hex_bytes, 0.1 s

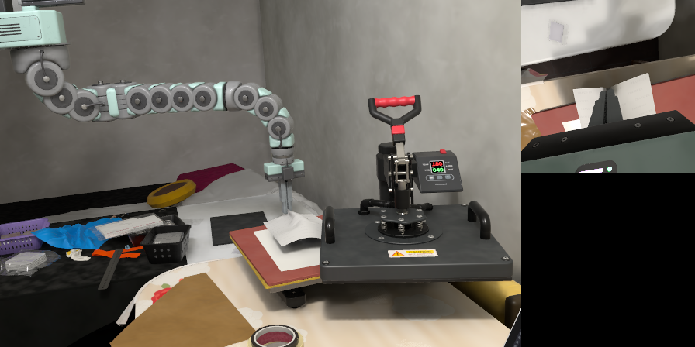R 39 492 1541, 0 100 0, 96 0 26, 2. Base. Camera 1382, -2 24 97, 100 8 0

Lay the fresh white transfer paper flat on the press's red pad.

800800800800800800F3A80E707800
